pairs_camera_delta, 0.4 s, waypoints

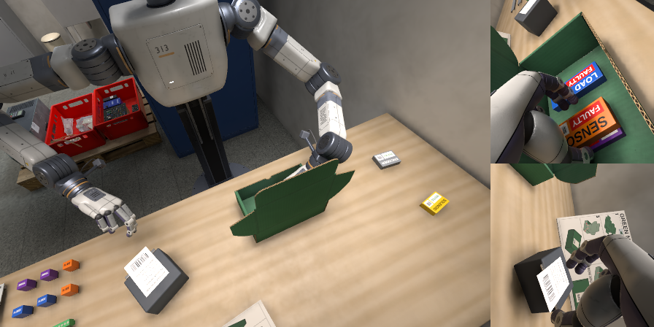R -344 183 629, 20 92 35, 93 -7 -35, 57, tips 15 11 124, 24 82 125, 7 83 125, -10 40 66, -21 39 59. L 150 109 754, 4 63 78, 89 -38 26, 59, tips 15 -10 125, 24 -84 126, 6 -84 125, -10 -41 65, -22 -39 60. Base. Camera 726, -11 -60 -79

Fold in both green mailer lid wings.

R: position x=+0 y=+0 z=-1 grip=+1 thumb thumb_x=+0 thumb_y=-1 thumb_z=+0 index index_x=-1 index_y=+0 index_z=-1 middle middle_x=+0 middle_y=+0 middle_z=+0 ring ring_x=+0 ring_y=+0 ring_z=-1 little little_x=+0 little_y=+0 little_z=-1 | L: position x=-7 y=-42 z=-56 rotation rx=-0.2 ry=+0.0 rz=-0.5 grip=+1 thumb thumb_x=+0 thumb_y=+1 thumb_z=+0 index index_x=+0 index_y=+0 index_z=+0 middle middle_x=+0 middle_y=-1 middle_z=+0 ring ring_x=+0 ring_y=+1 ring_z=+0 little little_x=+0 little_y=+0 little_z=-1 | base forward=+0 left=+0 turn_left=+0.0
